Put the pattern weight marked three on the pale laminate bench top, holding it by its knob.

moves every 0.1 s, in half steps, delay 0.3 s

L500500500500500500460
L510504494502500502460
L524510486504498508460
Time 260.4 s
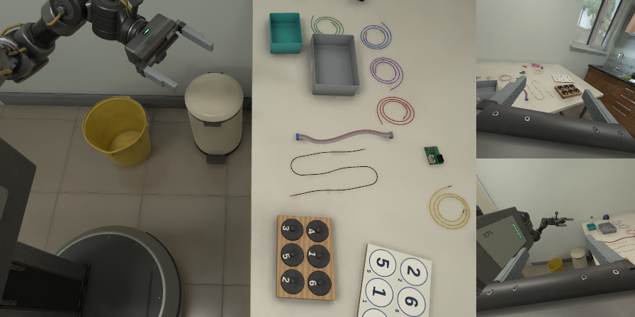C565 R476611230484507599599508515110e443647138 L479647368584507446446501416110e368674398

L544518475506494514460
L561524463508492518460
L571528451508492522461
L575530439510492524500
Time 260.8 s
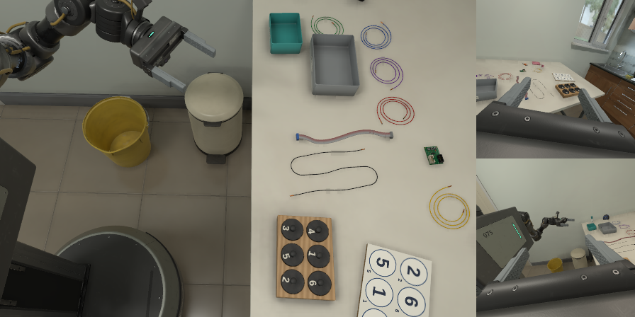C565 R476611230484507599599508515110e443647138 L483649366584511447447500416086e371674400

L573532431512490526500
L569532425512490526500
L561532421512490526500e656468499
L555532417512490528500e670464479
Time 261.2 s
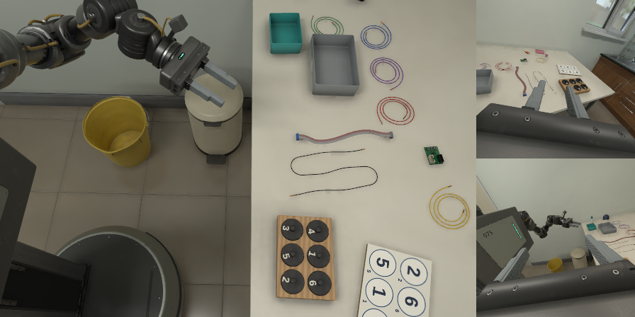C565 R476611230484507599599508515110e443647138 L498655355584528453452498412040e391672406

L548530415512490526500e671452461
L544528411512492526500e669430457
L536528415512492524500e655414453
L529530423512492522500e635400452
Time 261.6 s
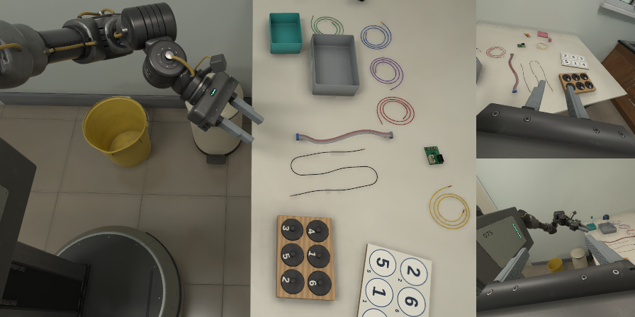C565 R476611231484507599599508515110e443647138 L511662337579548462459496409040e424666405

L523532426510494522500e617392448
L521542424510492524500e607400432
L521550424512492526500e594422416
L521554438512494524500e567444421
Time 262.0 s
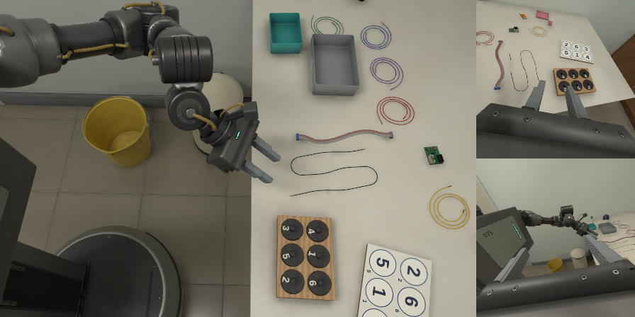C565 R476611230484507599599508515110e443647138 L519669319572563472466497406040e456649395

L519556454510494520500e547460437
L514548474506494514500e527476458
L510540486504496512500e516484472
L506524494e508486488
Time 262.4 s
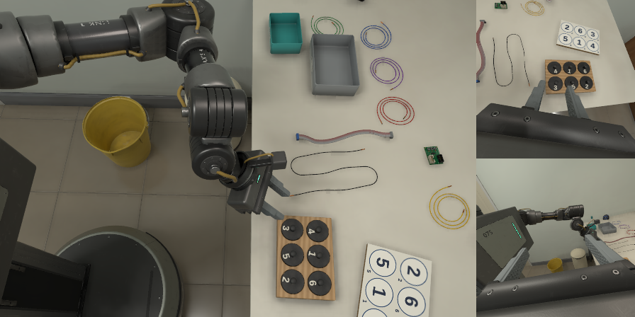C565 R476611230484507599599508515110e443647138 L524680305561577481471500404040e476632379

L502510498e504486500
Le502484502
hold
hold
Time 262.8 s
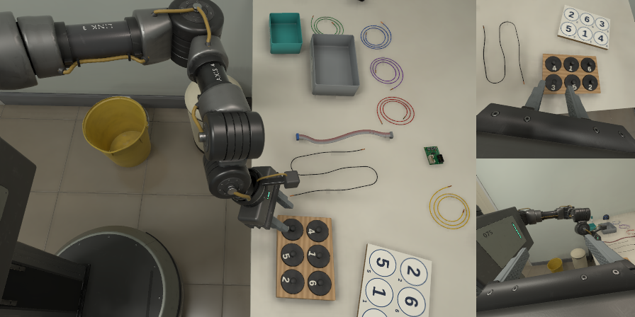C565 R476611230484507599599508515110e443647138 L526687302556581485474500403040e480628373

hold
hold
L506510498
L512522498
L514534496
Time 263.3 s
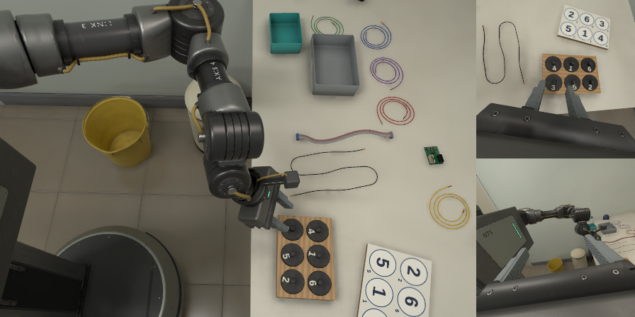C565 R476611230484507599599508515110e443647138 L526687302556581485474500403040e480626373

L518540494
L518540494
L514538496
L510534498e496516496
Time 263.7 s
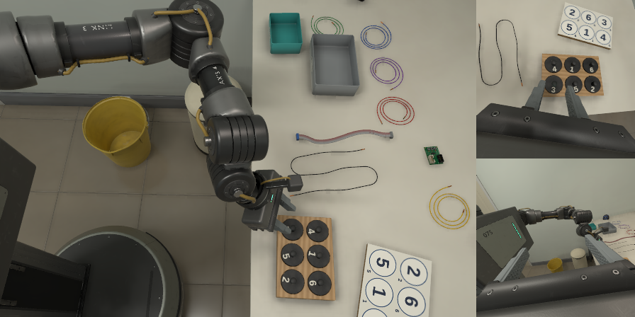C565 R476611230484507599599508515110e443647138 L529691301556581485474500403040e480629373

L508530498e498510498
L506522498e498510498
L502516500
hold
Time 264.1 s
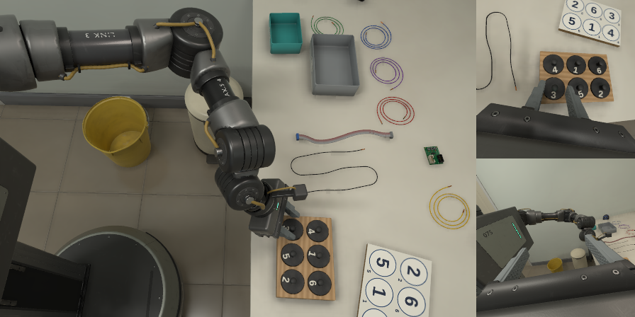C565 R476611230484507599599508515110e443647138 L532700300556582485474500404040e479634371

L500502500
hold
L500500500500500500460
hold
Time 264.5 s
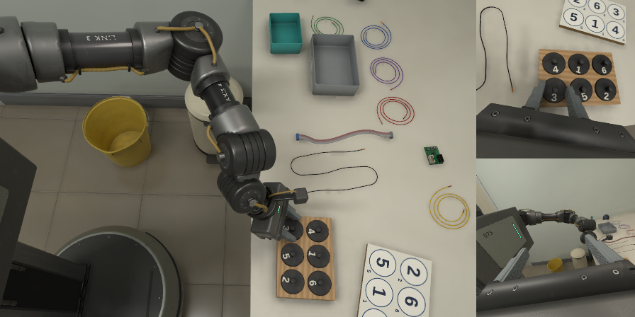C565 R476611230484507599599508515110e443647138 L533703300556581485474500404040e478636371

hold
hold
hold
hold
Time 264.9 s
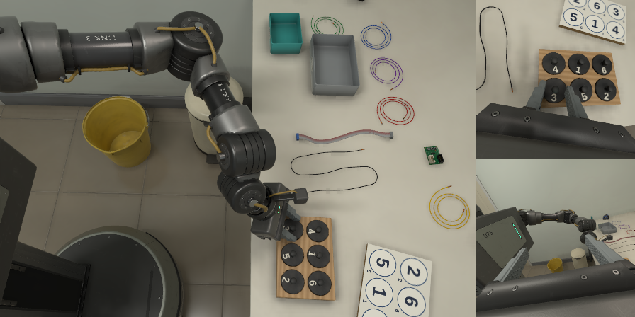C565 R476611230484507599599508515110e443647138 L533704300556581485474500404031e478636371

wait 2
L500486500
L500472500
L500458500
L498450500
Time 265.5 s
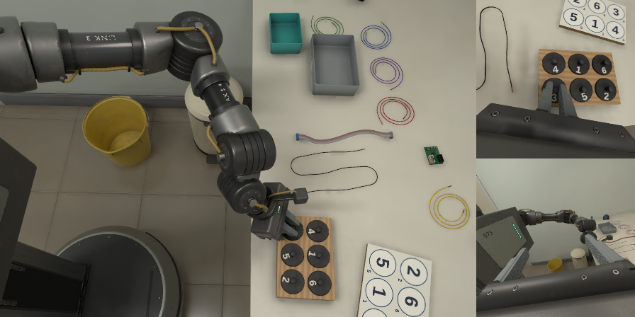C565 R476611230484507599599508515110e443647138 L533704300556581485474500404013e478636371

L500452500
L500462500
L500478498
hold
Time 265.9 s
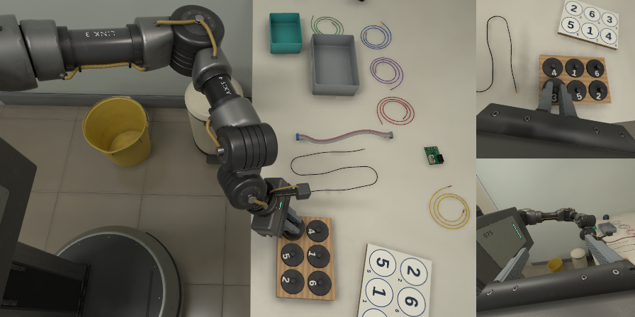C565 R476611230484507599599508515110e443647138 L533696300556581485474500404013e480631371

hold
hold
L494496516500496500500
L489496534500494500500
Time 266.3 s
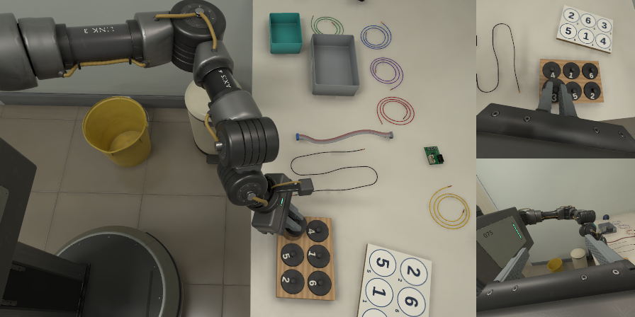C565 R476611230484507599599508515110e443647138 L533691300556581485474500404013e481628371

L485496550500492500500
L479498560500490500500
L475502574500488500500
L475508582500488500500
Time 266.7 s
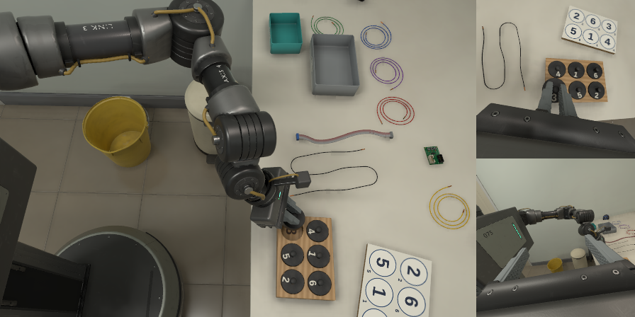C565 R476611230484507599599508515110e443647138 L532691305556582486477500403013e480628373

L475518578500488500500
L479530566500488500500
L485542544500488500500
L492546524500490500500
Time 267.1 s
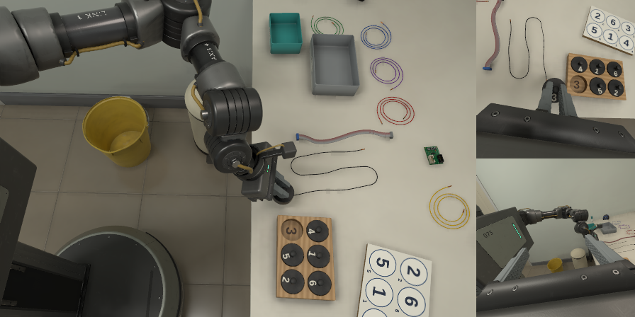C565 R476611230484507599599508515110e443647138 L527692321557581491485500401013e474628385

L496540510500494500500
L498534504
L498524502
L500514500
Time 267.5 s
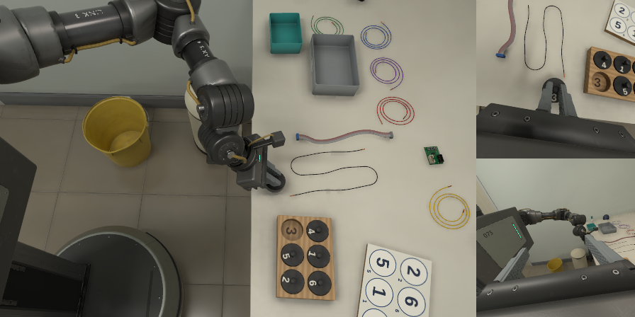C565 R476611230484507599599508515110e443647138 L524701329558582496493500400013e468633392

hold
hold
hold
L498502500500500500517
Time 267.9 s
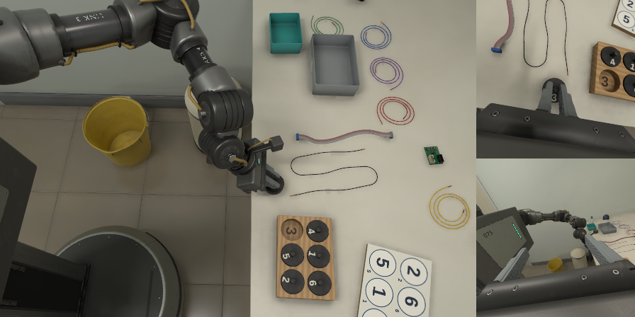C565 R476611230484507599599508515110e443647138 L524706329558581496494500400013e466637392

L498500500500500500531
hold
hold
hold
L500498500
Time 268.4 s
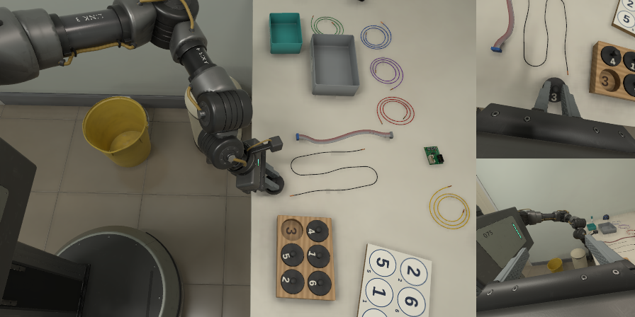C565 R476611230484507599599508515110e443647138 L524706329558581496494500400029e466637392

L498486500
L494474500
L486460500
L480450502e514458500
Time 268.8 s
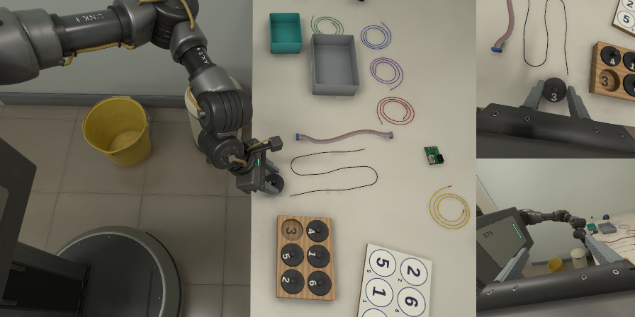C565 R476611230484507599599508515110e443647138 L524706329558581496494500400044e466637392

L474440502e520438498
L468434503e522420496
L464436503e522410494
L464442503e518410490
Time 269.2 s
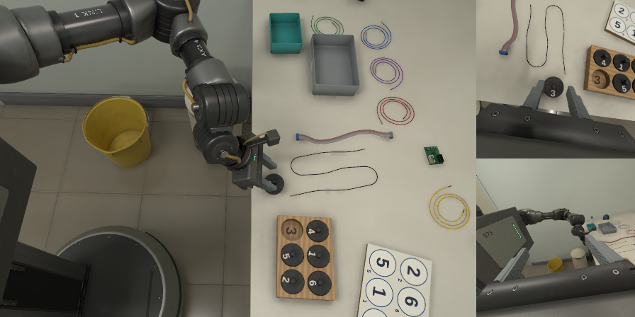C565 R476611230484507599599508515110e443647138 L521698329558581496494500400044e468631392

L466450503e514416490
L470456503e512424488
L474466502e510438486
L480474500e506446486
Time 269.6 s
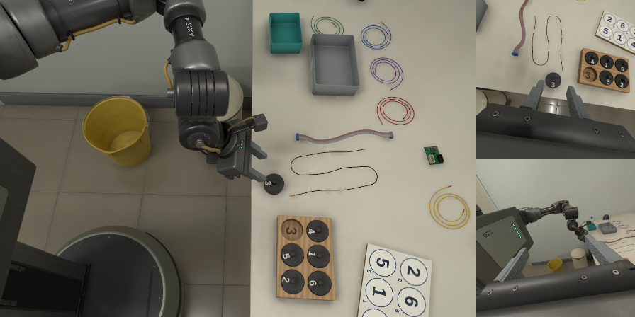C565 R476611230484507599599508515110e443647138 L514684330558581496494499400044e472613392

L490484500e504464490
hold
hold
hold
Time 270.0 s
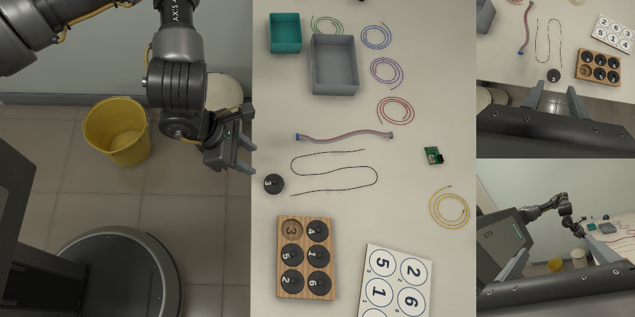C565 R476611230484507599599508515110e443647138 L508676330558581496494500400044e474599390

hold
hold
hold
hold
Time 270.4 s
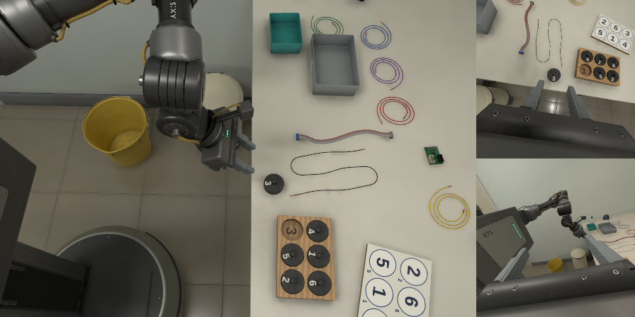C565 R476611230484507599599508515110e443647138 L508676330558581496494500400044e474598389

hold
hold
hold
hold
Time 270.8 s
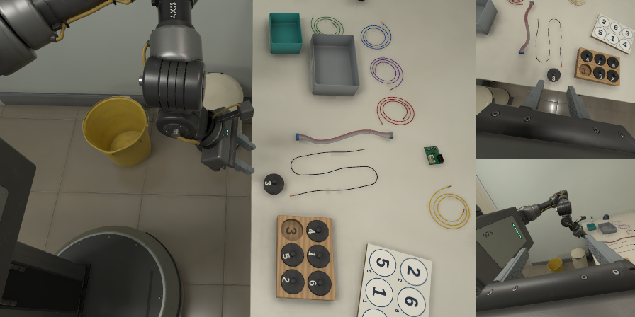C565 R476611230484507599599508515110e443647138 L508676330558581496494500400044e474598389

hold
hold
hold
hold
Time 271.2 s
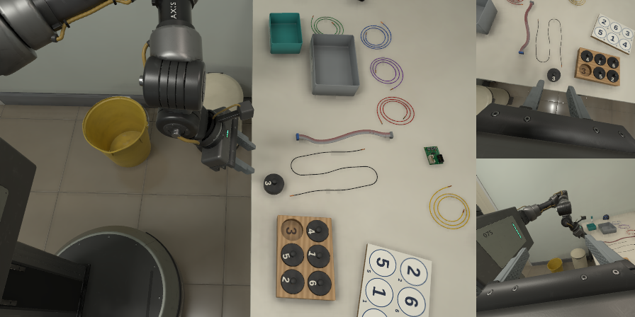C565 R476611230484507599599508515110e443647138 L508676330558581496494500400044e474598389

done
